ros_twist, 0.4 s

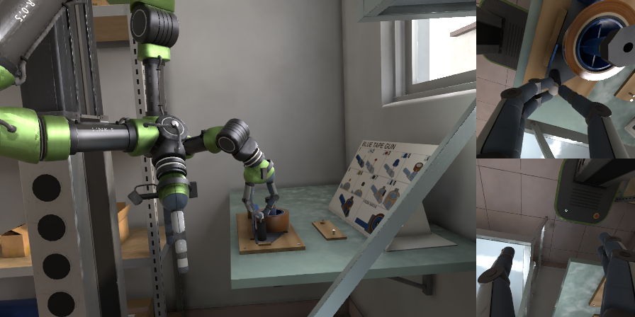R 182 -220 107, 0 0 -100, -26 96 0, 126, tips 0 -75 146, 12 74 147, -12 74 147. L 376 36 97, 0 0 -100, 96 28 0, 6, tips 0 12 145, 12 -11 146, -12 -11 146. Base. Camera 297 -811 338, 3 99 -10, 100 -3 -6

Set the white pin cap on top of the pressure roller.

right_twist: {linear: {x: 0.000, y: 0.000, z: 0.000}, angular: {x: 0.00, y: 0.00, z: 0.00}}
right_gripper: {position: 0.126}
right_thumb: {thumb_x: 0.000, thumb_y: 0.000, thumb_z: 0.000}
right_index: {index_x: 0.000, index_y: 0.000, index_z: 0.000}
right_middle: {middle_x: 0.000, middle_y: 0.000, middle_z: 0.000}
left_twist: {linear: {x: -0.001, y: 0.001, z: -0.016}, angular: {x: 0.00, y: 0.00, z: 0.00}}
left_gripper: {position: 0.000}
left_thumb: {thumb_x: 0.000, thumb_y: 0.005, thumb_z: 0.004}
left_index: {index_x: 0.000, index_y: -0.003, index_z: 0.000}
left_middle: {middle_x: 0.000, middle_y: 0.000, middle_z: 0.000}
cmd_vel: {linear: {x: 0.000, y: 0.000}, angular: {z: 0.000}}
